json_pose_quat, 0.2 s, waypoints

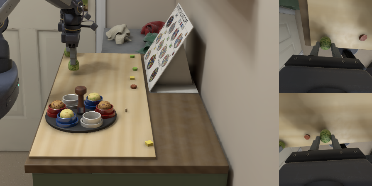R 370 241 72, 0 0 -100, -1 -100 0, 39. L 330 469 55, 0 0 -100, -1 -100 0, 39. Base. Camera 532 -1518 682, 6 92 -39, 100 -5 3
{"right": {"position": [0.370, 0.241, 0.072], "rotation": [0.001, 1.000, -0.005, 0.000], "gripper": 0.039}, "left": {"position": [0.330, 0.469, 0.055], "rotation": [0.000, -1.000, 0.004, 0.001], "gripper": 0.039}, "base": [0.000, 0.000, 0.000]}

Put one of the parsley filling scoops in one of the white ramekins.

{"right": {"position": [0.391, 0.200, 0.086], "gripper": 0.037}, "left": {"position": [0.332, 0.444, 0.075], "gripper": 0.038}}
